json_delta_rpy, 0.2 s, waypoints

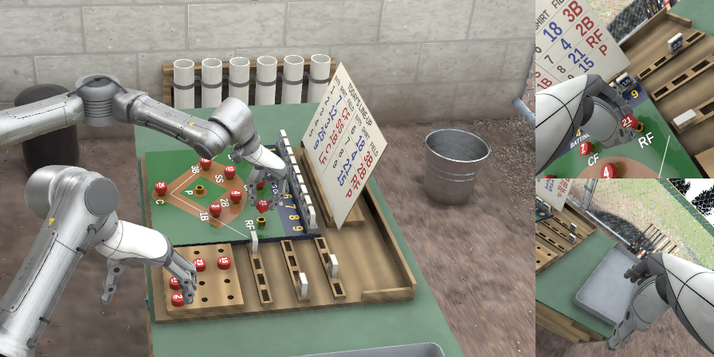R 494 -302 1190, 0 0 -100, 100 0 0, 104, tips 9 -10 133, 25 112 135, 7 113 135, -11 113 131. L 785 227 943, -14 0 -99, -99 0 14, 21, tips 15 -31 134, 26 -69 136, 6 -69 135, -12 -47 60. Base. Camera 474 -1216 2039, 18 80 -57, 98 -18 5

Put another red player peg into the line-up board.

{"right": {"position": {"x": 0.2, "y": 0.0, "z": -0.1}, "thumb": {"thumb_x": 0.0, "thumb_y": 0.1, "thumb_z": 0.0}}, "left": {"position": {"x": -0.3, "y": -0.4, "z": -10.5}, "rotation": {"roll": -0.6, "pitch": -0.2, "yaw": 0.0}, "grip": 0.07, "thumb": {"thumb_x": 0.0, "thumb_y": -22.0, "thumb_z": -7.0}, "index": {"index_x": -2.6, "index_y": 13.8, "index_z": -4.2}, "middle": {"middle_x": -0.1, "middle_y": 7.7, "middle_z": -3.0}, "ring": {"ring_x": 0.5, "ring_y": 0.7, "ring_z": 0.1}}, "base": {"forward": 0.1, "left": 0.0, "turn_left": 0.0}}
